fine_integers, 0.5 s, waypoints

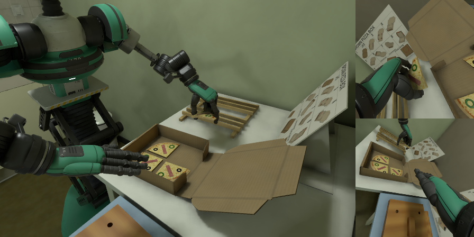R 598 -212 954, 5 17 -98, 33 93 18, 28, tips 56 104 74, 26 140 101, 5 153 102, -17 143 101, -40 124 84. L 559 220 909, 4 1 -100, -97 -23 -4, 40, tips 15 -10 125, 15 -87 125, 7 -44 66, -10 -41 59, -21 -40 54. Base. Camera 968 -350 1317, -60 62 -50, 74 67 -4
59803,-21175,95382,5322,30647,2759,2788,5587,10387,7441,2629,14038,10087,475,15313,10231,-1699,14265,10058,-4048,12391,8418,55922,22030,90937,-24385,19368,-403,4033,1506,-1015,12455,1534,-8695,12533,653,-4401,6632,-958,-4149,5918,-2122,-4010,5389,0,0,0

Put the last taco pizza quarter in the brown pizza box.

59783,-21188,95379,5322,30645,2768,2787,5582,10429,7474,2657,14325,9702,474,15401,10224,-1792,14612,9570,-4079,12519,8322,56164,11402,89937,-24550,19644,-6,2742,1506,-1115,12455,1538,-8524,12537,653,-4401,7032,-953,-4094,6318,-2100,-3965,5758,6,-11,-6
